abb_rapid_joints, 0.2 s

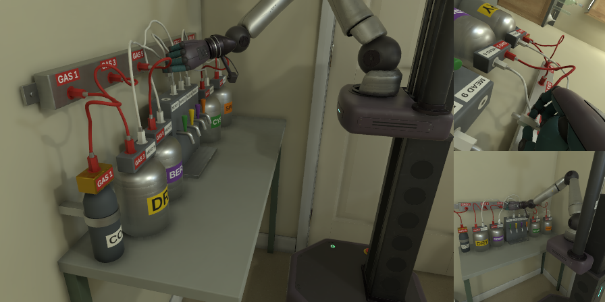R joints 30 42 52 107 134 26 103, 651 205 327, 96 11 -26, -11 99 0, 3, tips 19 34 106, 18 59 107, 6 45 62, -10 44 55, -22 42 50. Torso joints 697. Base. Camera 250 1084 508, 22 -88 -41, -97 -24 0
MoveAbsJ [30.1,42.3,52.2,107.2,133.8,25.8,102.6], vmax, fine, tool0;
g_MoveTo 3.3;
Set_thumb [18.9,33.9,106.0];
Set_index [18.3,58.9,107.5];
Set_middle [6.4,45.3,61.8];
Set_ring [-10.4,43.7,55.3];
Set_little [-22.3,42.1,50.2];
Set_torso [697.5];
Set_base [0.0,0.0,0.0];

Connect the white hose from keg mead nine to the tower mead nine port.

MoveAbsJ [29.3,42.9,51.6,106.8,133.9,26.3,101.8], vmax, fine, tool0;
g_MoveTo 0.0;
Set_thumb [19.1,43.0,101.7];
Set_index [20.3,49.7,103.3];
Set_middle [6.4,45.3,61.5];
Set_ring [-10.5,44.0,54.9];
Set_little [-22.1,42.8,49.5];
Set_base [0.1,-0.1,0.0];
